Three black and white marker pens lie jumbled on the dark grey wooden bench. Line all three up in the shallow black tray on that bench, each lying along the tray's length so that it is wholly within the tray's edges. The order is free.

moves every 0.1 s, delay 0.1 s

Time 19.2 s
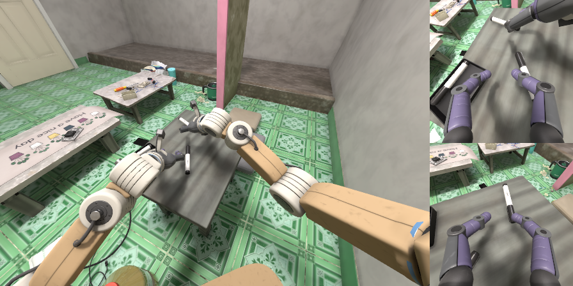C544 R475599380452557567581499559037t500473646i500526647e551586296 L463598339497561579599511495036t500526646i500474647e424592245

R501499526502490502500 L531502495500488492500
R501500523502493501500 L528503495500492494500
R501499514501496501500 L517502496500496496500
L506500498
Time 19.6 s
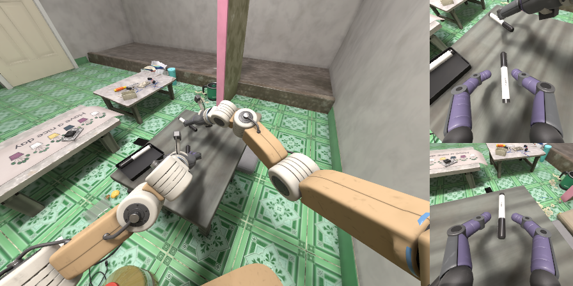C544 R475600391442553562572499569037t500473646i500526647e549578302 L475600337491561578599501511036t500526646i500474647e427584253

hold
hold
hold
hold
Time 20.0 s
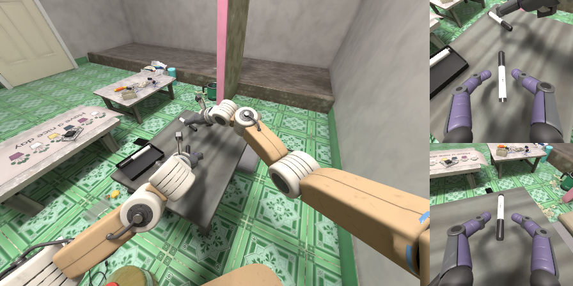C544 R475600391441553561572500569037t500473646i500526647e549577302 L475600337491562578599500511036t500526646i500474647e428584254

R500498498 L499499499
hold
R499498498 L499498499
hold
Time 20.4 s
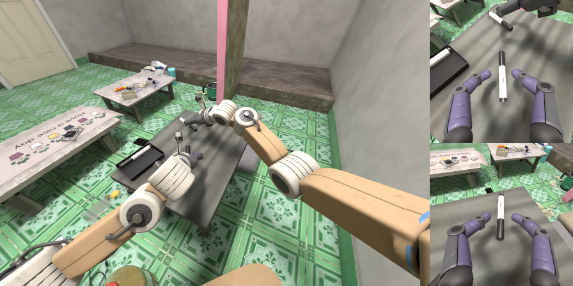C544 R475600391441553561572500569037t500473646i500526647e550577302 L475600337492562578599500511036t500526646i500474647e428584254

hold
hold
R496507503 L500508504
R493516506500499500500t500505500i500495500 L500516510t500495500i500505500
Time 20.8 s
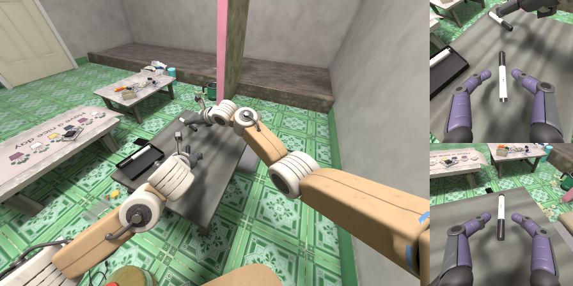C544 R474600391441553561572500569037t500473646i500526647e549577302 L475600337492562578599500511036t500526646i500474647e428584254

R493519507 L499520511
R494517506i500495500 L499519508t500495500i500505500
R495514503t500504500i500495500 L499515505t500495500i500505500e501500500
R498510502t500504500i500495500 L500510504t500495500i500505500e501499501
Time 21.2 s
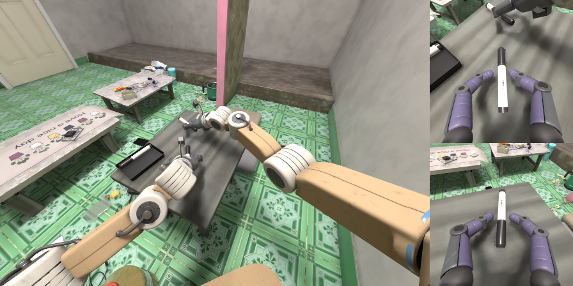C544 R471609394441553560571500570027t500478646i500521647e545573304 L475609342491562578599500511026t500521646i500479647e429585253

R499504500t500504500i500495500 L500505502t500495500i500505500e502500500
R500501498t500504500i500495500 L500501499500500500500t500495500i500505500e502502499
Rt500504500i500495500 Lt500495500i500505500
Rt500504500i500495500 L500499499t500497500i500502500
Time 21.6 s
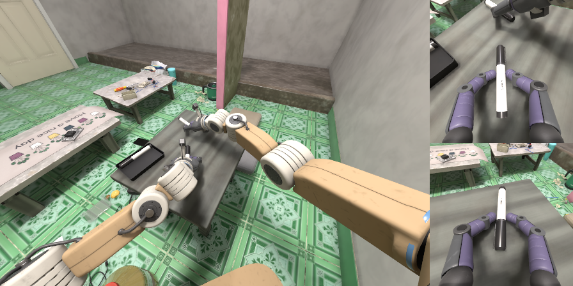C544 R471611395441553561572500570016t500483646i500515647e543570304 L475611343491562578599500511015t500515646i500484647e429585253

Rt500501500i500498499 Lt500496498i500506497
Rt500504498i500492497 Lt500492496i500512495
Rt500508496i500487494 Lt500489495i500517493
Rt500511496i500484493
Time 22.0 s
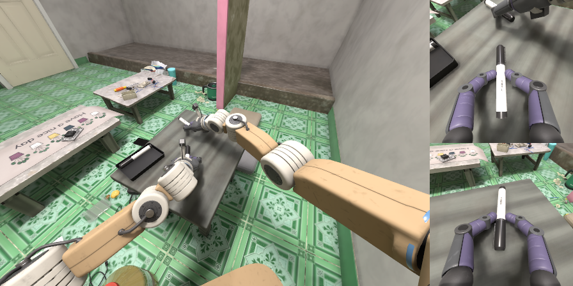C544 R471611395441553561572500570013t500484646i500514647e543570304 L475611343491562578599500511012t500513646i500485646e429585253

Rt500510496
Rt500510496
hold
R501497497
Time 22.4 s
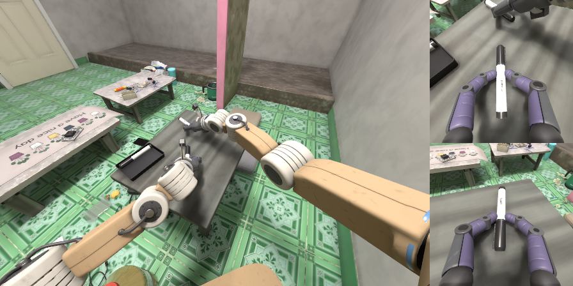C544 R471611395441553561572500570011t500485645i500513646e543570304 L475611343491562578599500511011t500513646i500485646e429585253

hold
hold
hold
R505486490500502500500 L493488499500502501500
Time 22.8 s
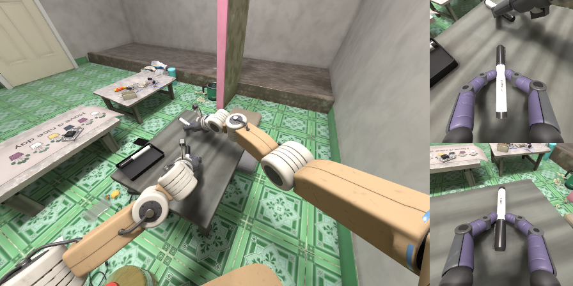C544 R471611395441553561572500570011t500485645i500513646e544571304 L475611343491562578599500511011t500513646i500485646e429585253

R510475481500505500500 L486478498500506503500
R516475473501509500500e520536482 L479476497500511505500
R520483470501513500500 L475482497500514506500
R521488466500515500500 L471487498501516507500
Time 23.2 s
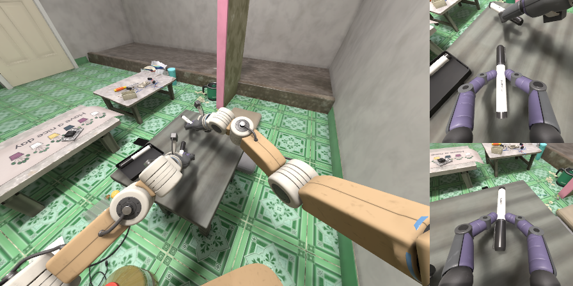C544 R476604387447553566578499563011t500485645i500513646e550582299 L468604342497562579600505500011t500513646i500486646e426587250

R519491464500515500500 L469490497501517508500
R511493461500516500500 L467492497502517508500
R503495457500516500500 L467494497502516507500e517510490
R493498454500516500500 L468496497502515506500
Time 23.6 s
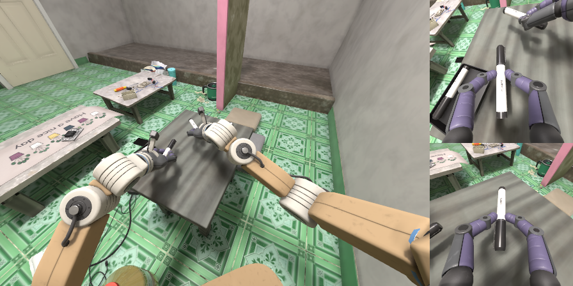C544 R483600372463553576590500544011t500485645i500513646e557592292 L456600341510560579596516475011t500513646i500486646e429596241

R487501451500516500500 L469497497502515506500
R485502453500516500500 L470499497503515507500
R484502454500515500500 L468500497503516507500
R488503459500513500500 L469502496503514506500
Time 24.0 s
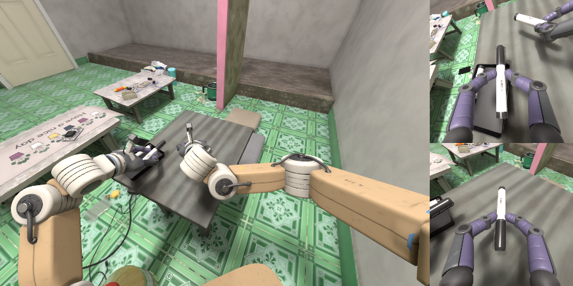C544 R478602352480553583597500523011t500485645i500513646e555579303 L443600340522559578585527455011t500513646i500486646e434596242

R493506465500510500500 L471504496502511504500e468492504
R497506476 L478504497501507503500e471494500
R499502489
R500499497499501499500
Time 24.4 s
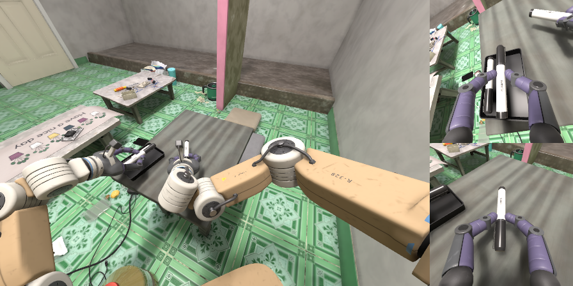C544 R475604339489552585599500512011t500485645i500513646e542568305 L432602339530558576577532445011t500513646i500486646e424593244

R500498499
hold
hold
hold
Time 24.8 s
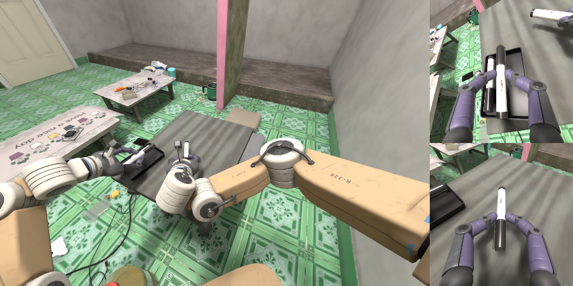C544 R475604339491553584599500511011t500485645i500513646e541568304 L432602339530558576577532445011t500513646i500486646e423593244

hold
R501499501
L502498500
hold
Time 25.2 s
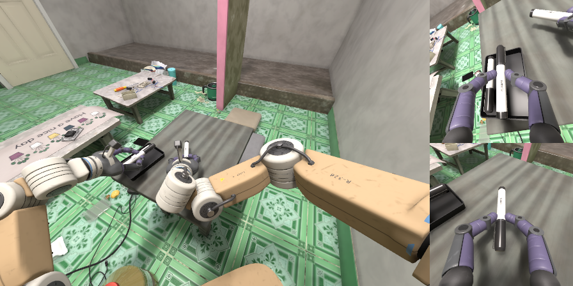C544 R475605340491553584599499511011t500485645i500513646e541568304 L433602339530558576577532445011t500513646i500486646e423592244

hold
R501499499 L499499499
R501506499 L496506502500501500500
R501514500 L493513505
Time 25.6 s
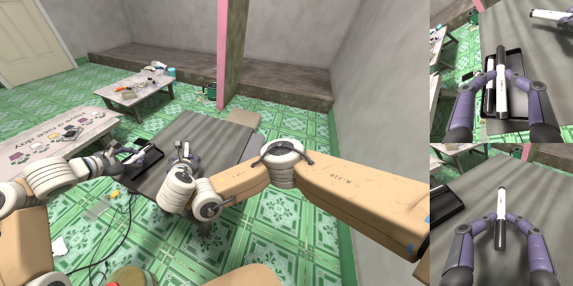C544 R475605340491553584599500511011t500485645i500513646e541568304 L432603339530558576577533445011t500513646i500486646e423593244

R501515500500500501500 L494515504
R501511499t500507497i500488495 L497512501t500492497i500512496
Rt500503499i500496499 Lt500497499i500504499
Rt500499500i500501500 Lt500501500i500499500
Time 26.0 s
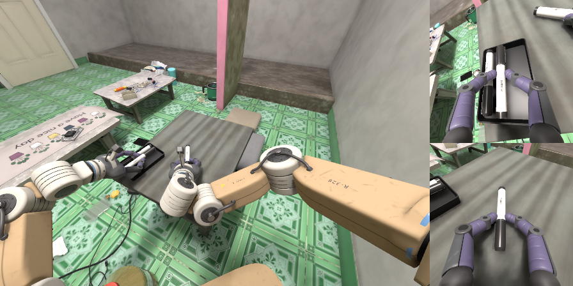C544 R475611340490553584599500511012t500485645i500513646e542572303 L430609341531558575576532444012t500513646i500485646e422594242

Rt500497500i500503500 Lt500503500i500497500
hold
hold
Ri500502500 Lt500502500i500500499
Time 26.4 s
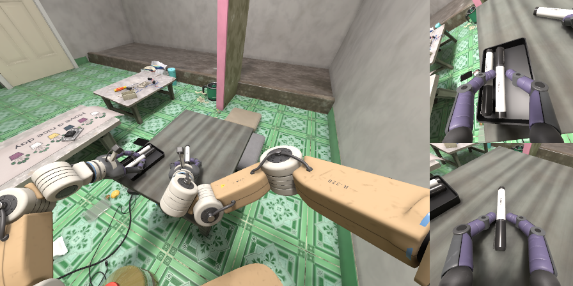C544 R475611340490553584599500511017t500482646i500516646e542572302 L430609341531558575576532444017t500516646i500483647e422594242

Ri500502500 Li500501500
Rt500499500 Li500500501
R501496500t500492500i500508500 L500497500i500500501
R504483501t500489500i500511500 L497495502
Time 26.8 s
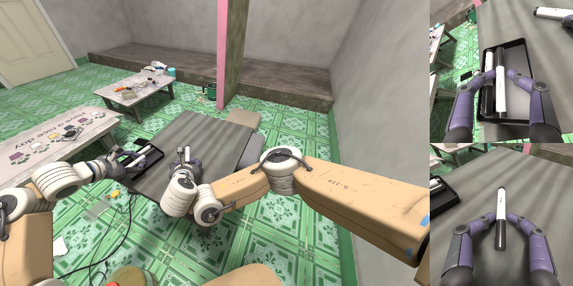C544 R475611340490553584599500511020t500481646i500518646e542572302 L430609341531558575576532444019t500518646i500483647e422594242

R510470504500499500500i500510500 L494493504
R520465510499497500500 L493492504
R529466516498496500500 L496492504t500507500i500493500
R535470520497495499500 L507485501500497499500t500509500i500491500
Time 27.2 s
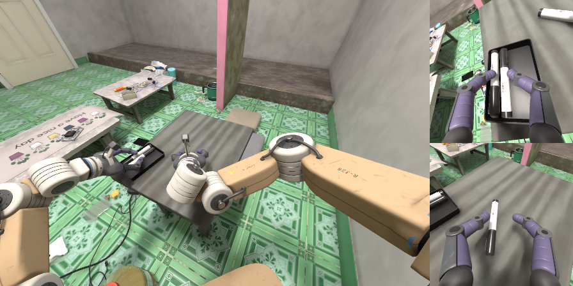C544 R481600343488554583599500514041t500471646i500528646e547566308 L428607343531558575576532444019t500518646i500483647e420592243

R539474522497494499500 L519479497499494498500t500507500
R540480522497494499500 L528481496498490496500
R540483523497494499500 L532486496496486495500
R542485524497494499500 L535490495496483494500
